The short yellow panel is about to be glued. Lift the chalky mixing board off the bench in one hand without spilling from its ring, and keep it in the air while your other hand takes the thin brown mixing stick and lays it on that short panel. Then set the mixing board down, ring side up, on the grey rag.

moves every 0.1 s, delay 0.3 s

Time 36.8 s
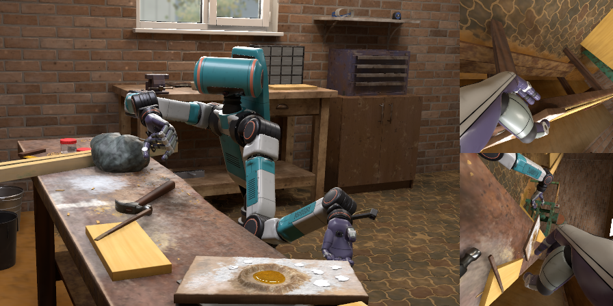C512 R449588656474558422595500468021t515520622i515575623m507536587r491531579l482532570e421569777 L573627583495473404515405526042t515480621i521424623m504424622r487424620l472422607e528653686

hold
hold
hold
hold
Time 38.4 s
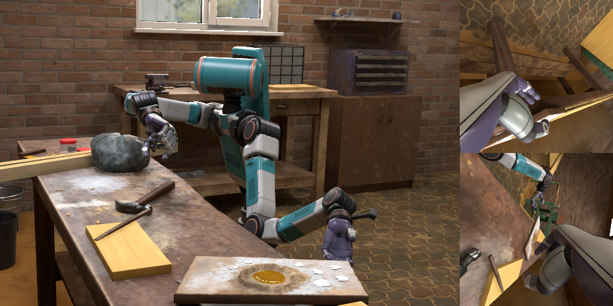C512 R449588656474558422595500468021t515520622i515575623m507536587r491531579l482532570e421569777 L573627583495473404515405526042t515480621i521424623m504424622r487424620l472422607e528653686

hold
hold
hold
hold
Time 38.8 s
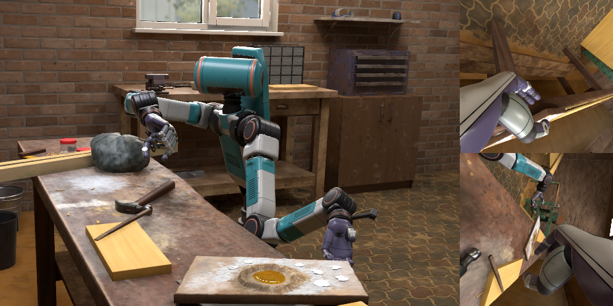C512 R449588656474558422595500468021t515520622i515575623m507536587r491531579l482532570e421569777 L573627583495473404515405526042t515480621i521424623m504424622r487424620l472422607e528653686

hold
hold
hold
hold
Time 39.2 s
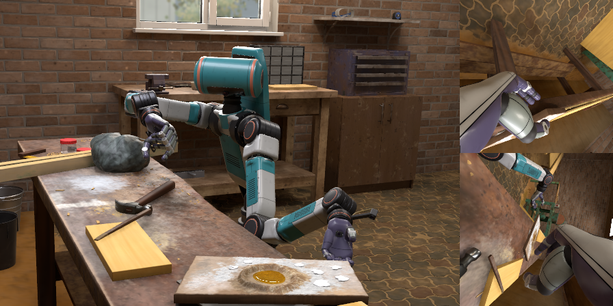C512 R449588656474558422595500468021t515520622i515575623m507536587r491531579l482532570e421569777 L573627583495473404515405526042t515480621i521424623m504424622r487424620l472422607e528653686

hold
hold
hold
hold
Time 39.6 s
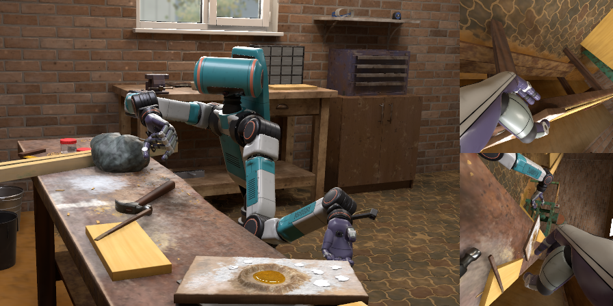C512 R449588656474558422595500468021t515520622i515575623m507536587r491531579l482532570e421569777 L573627583495473404515405526042t515480621i521424623m504424622r487424620l472422607e528653686

hold
hold
hold
hold
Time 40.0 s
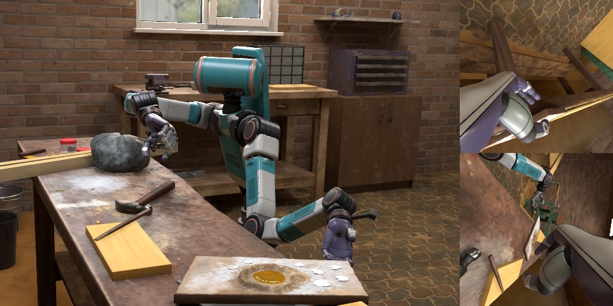C512 R449588656474558422595500468021t515520622i515575623m507536587r491531579l482532570e421569777 L573627583495473404515405526042t515480621i521424623m504424622r487424620l472422607e528653686

hold
hold
hold
hold
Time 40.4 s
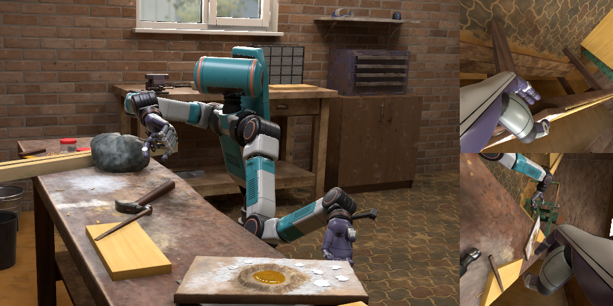C512 R449588656474558422595500468021t515520622i515575623m507536587r491531579l482532570e421569777 L573627583495473404515405526042t515480621i521424623m504424622r487424620l472422607e528653686

hold
hold
hold
hold
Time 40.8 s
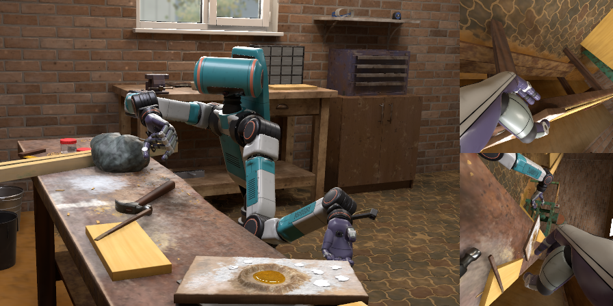C512 R449588656474558422595500468021t515520622i515575623m507536587r491531579l482532570e421569777 L573627583495473404515405526042t515480621i521424623m504424622r487424620l472422607e528653686

hold
hold
hold
hold
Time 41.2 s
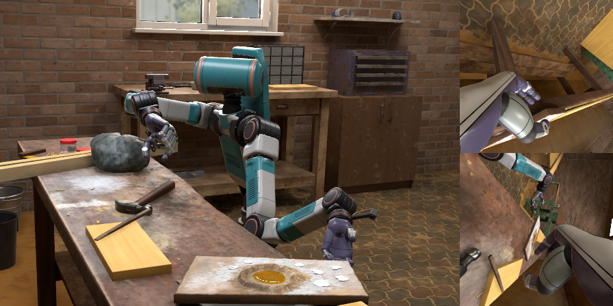C512 R449588656474558422595500468021t515520622i515575623m507536587r491531579l482532570e421569777 L573627583495473404515405526042t515480621i521424623m504424622r487424620l472422607e528653686

hold
hold
hold
hold
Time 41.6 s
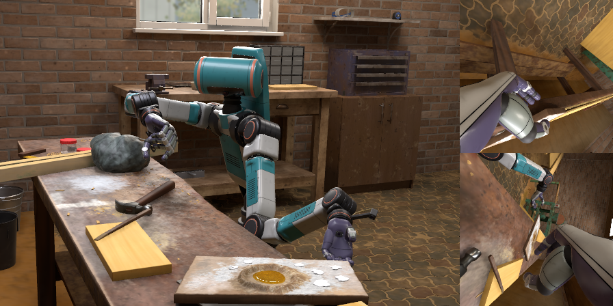C512 R449588656474558422595500468021t515520622i515575623m507536587r491531579l482532570e421569777 L573627583495473404515405526042t515480621i521424623m504424622r487424620l472422607e528653686

done
